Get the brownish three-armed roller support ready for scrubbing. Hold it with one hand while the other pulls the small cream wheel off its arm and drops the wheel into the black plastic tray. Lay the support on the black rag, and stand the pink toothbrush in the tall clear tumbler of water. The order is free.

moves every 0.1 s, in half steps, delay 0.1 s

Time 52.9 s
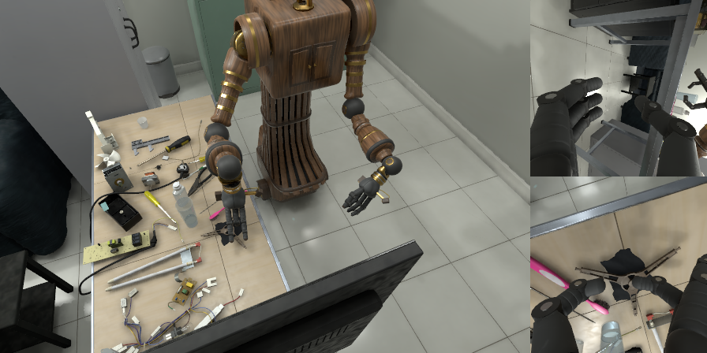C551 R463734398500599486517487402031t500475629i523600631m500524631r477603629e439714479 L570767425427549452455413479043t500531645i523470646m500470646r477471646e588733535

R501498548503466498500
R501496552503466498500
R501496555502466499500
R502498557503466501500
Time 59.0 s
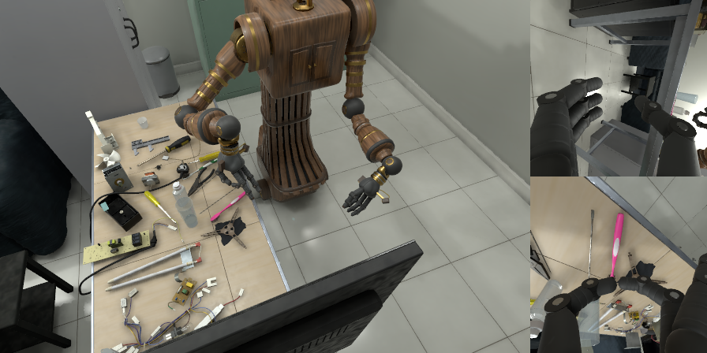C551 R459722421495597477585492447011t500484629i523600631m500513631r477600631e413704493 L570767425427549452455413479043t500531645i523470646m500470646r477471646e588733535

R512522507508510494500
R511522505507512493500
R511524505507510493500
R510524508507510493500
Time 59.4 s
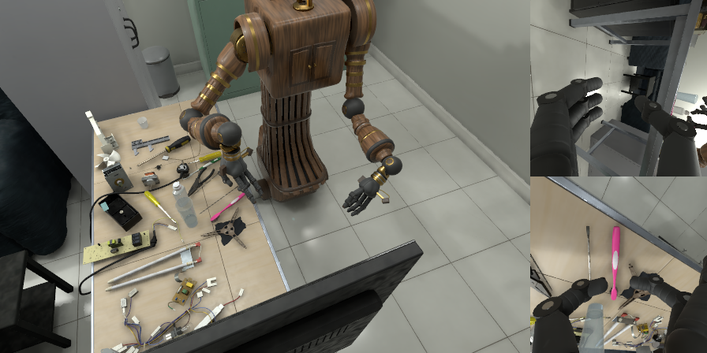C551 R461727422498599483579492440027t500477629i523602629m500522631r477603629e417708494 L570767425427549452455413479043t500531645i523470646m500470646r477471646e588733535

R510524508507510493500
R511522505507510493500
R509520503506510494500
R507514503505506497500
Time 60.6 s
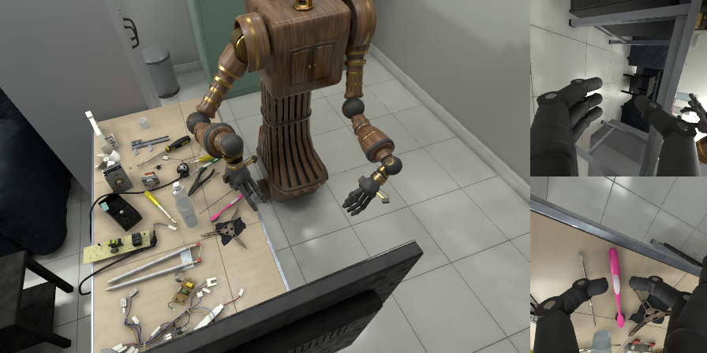C551 R464739424501600492572494431021t500480628i523600631m500518629r477600631e423715496 L570767425427549452455413479043t500531645i523470646m500470646r477471646e588733535

R501530502t500499501i500502498m500502502r500503498
R500524500501500502500
R500516500
Rt500500501m500500501
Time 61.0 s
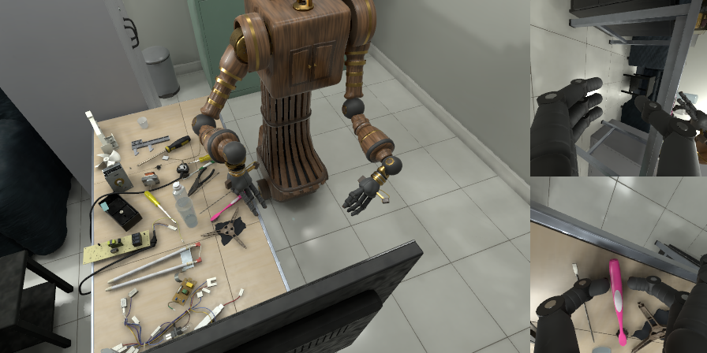C551 R464745424499600494572496431021t500480628i523601630m500519630r477602630e426718498 L570767425427549452455413479043t500531645i523470646m500470646r477471646e588733535

R500506500t500504501m500495500
Ri500501500
hold
Rt500503501m500496500
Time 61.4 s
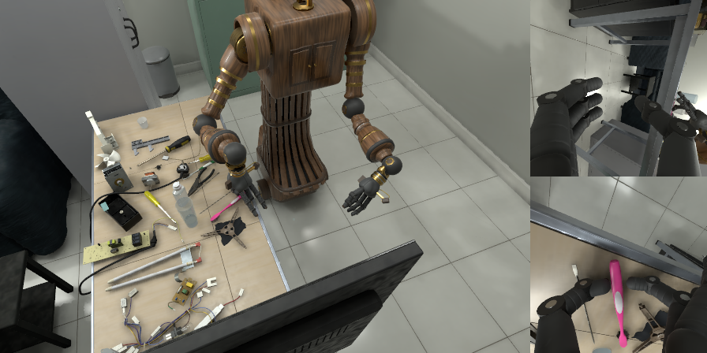C551 R464745424499600493572496431015t500483627i523603628m500515630r477601630e426718498 L570767425427549452455413479043t500531645i523470646m500470646r477471646e588733535

Rm500496501
Rt500497502m500496501
Rt500498501m500499500
Rt500501500i500498502m500497498r500499501
Ri500494505r500495504
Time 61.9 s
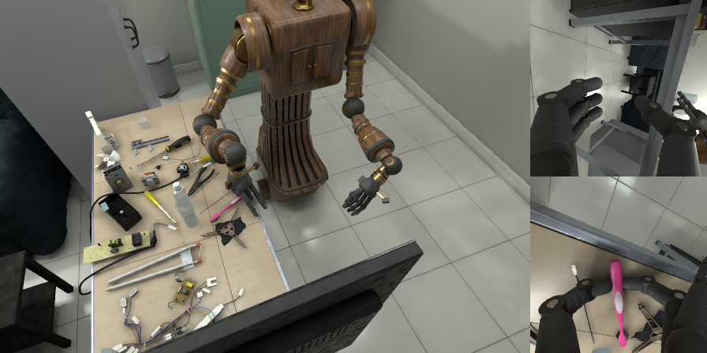C551 R464745424499600493572496431011t500483627i523603629m500512630r477601630e426718498 L570767425427549452455413479043t500531645i523470646m500470646r477471646e588733535

Rt500502500i500492506m500496498r500493505
Ri500493506r500493505
Ri500494505r500494505
Ri500493505r500493504
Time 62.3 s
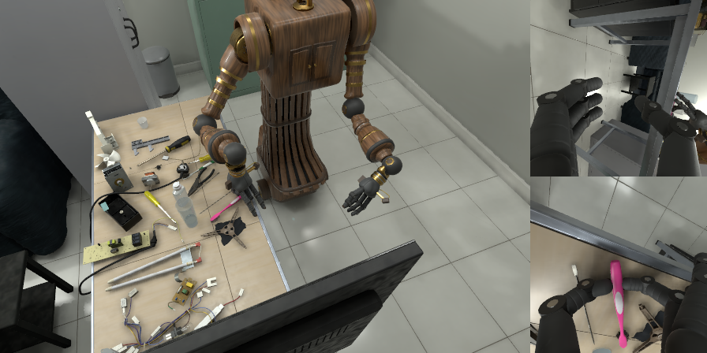C551 R464745424499600493572496431010t500484627i523595636m500512629r477595635e426718498 L570767425427549452455413479043t500531645i523470646m500470646r477471646e588733535

Ri500496503r500493504
hold
R500504500t500502500i500498501r500493504
R500500500i500499500
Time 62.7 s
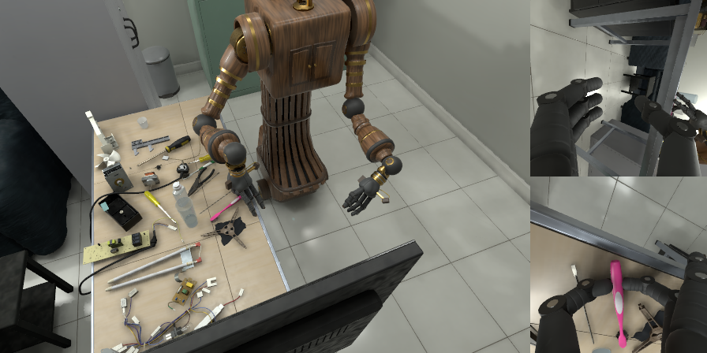C551 R464745424499600493572496431010t500484627i523591639m500511629r477593636e425718498 L570767425427549452455413479043t500531645i523470646m500470646r477471646e588733535

R500498500
R498494501t500503500i500498501
R498490501i500495503m500496499
R498486501
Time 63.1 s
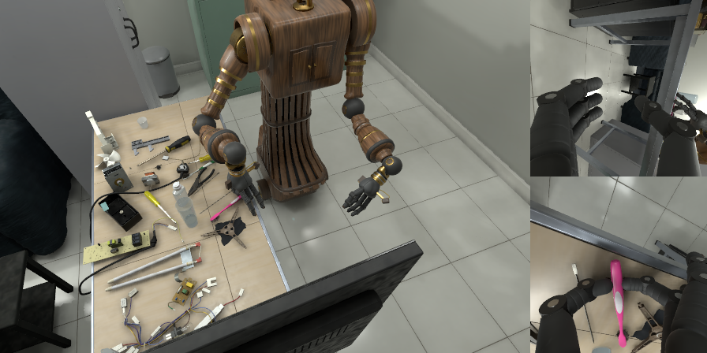C551 R464744424500600493572496431010t500484628i523589640m500511629r477589638e425718498 L570767425427549452455413479043t500531645i523470646m500470646r477471646e588733535

R500484500t500503499i500496502r500496503
R500482500i500497501m500496499
R500482500i500498501r500496502
R500482500t500503499i500498501m500495498r500496502
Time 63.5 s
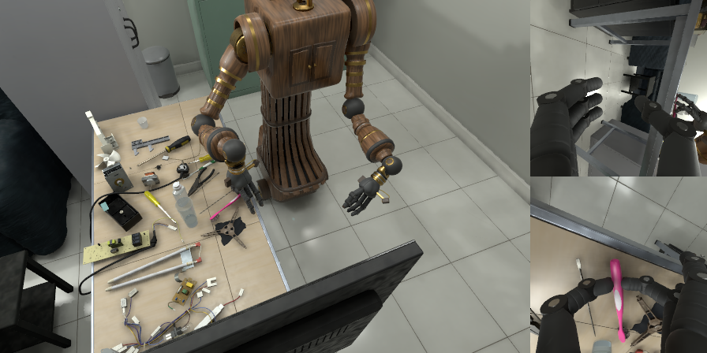C551 R464740424499600493572496431008t500485629i523583643m500510630r477585642e424716496 L570767425427549452455413479043t500531645i523470646m500470646r477471646e588733535

R500486500
R501492502
hold
hold
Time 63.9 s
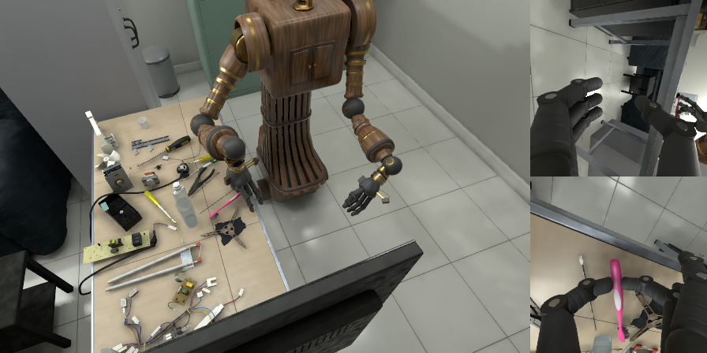C551 R464739424499600493572496431008t500484629i523582643m500510630r477582643e424716495 L570767425427549452455413479043t500531645i523470646m500470646r477471646e588733535

R500498500
R501484497501502494500
R503466493504506488500
R503448491507512481500
R505432489508514476500
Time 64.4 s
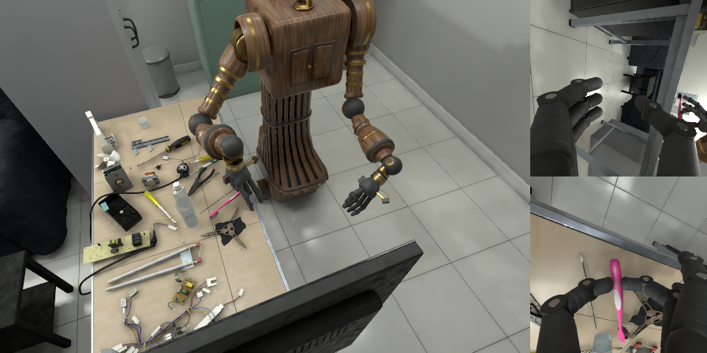C551 R465735424504600495571494430008t500484629i523582643m500510630r477582643e422713493 L570767425427549452455413479043t500531645i523470646m500470646r477471646e588733535

R504420488510514472500
R503414486510516469500
R499412484512518468500
R496414483512518468500
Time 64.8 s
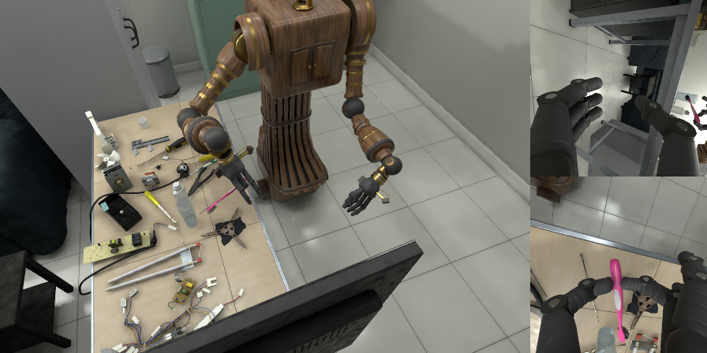C551 R466716421527596501558484420008t500484629i523582643m500510630r477582643e412697486 L570767425427549452455413479043t500531645i523470646m500470646r477471646e588733535

R495416482512516468500
R492418481512516468500
R487422480512518468500
R481428479512518468500
